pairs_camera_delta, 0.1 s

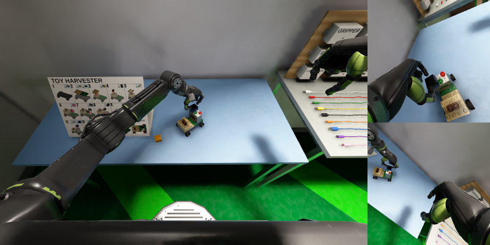R 357 -104 377, 0 59 81, -17 -79 58, 27, tips 15 17 124, 15 76 125, 6 43 74, -10 41 66, -21 39 60. L 50 -80 733, 3 62 79, -79 50 -36, 19, tips 17 -23 107, 18 -69 108, 7 -45 63, -10 -42 56, -22 -42 50. Base. Head 0 54. Camera 1419, 0 -59 -81

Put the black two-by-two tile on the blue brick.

R: position x=+0 y=+0 z=+0 rotation rx=+0.0 ry=+0.1 rz=-0.1 grip=+1 thumb thumb_x=+0 thumb_y=+0 thumb_z=+0 index index_x=+0 index_y=+0 index_z=+0 middle middle_x=+0 middle_y=+0 middle_z=-1 ring ring_x=+0 ring_y=+0 ring_z=-1 little little_x=+1 little_y=+0 little_z=+0 | L: position x=+0 y=-3 z=-4 rotation rx=+1.6 ry=-0.5 rz=+0.4 grip=+6 thumb thumb_x=-1 thumb_y=+4 thumb_z=+0 index index_x=-1 index_y=-5 index_z=+0 middle middle_x=+0 middle_y=+2 middle_z=+6 ring ring_x=+0 ring_y=+2 ring_z=+5 little little_x=+1 little_y=+1 little_z=+3 | base forward=+0 left=+0 turn_left=+0.0
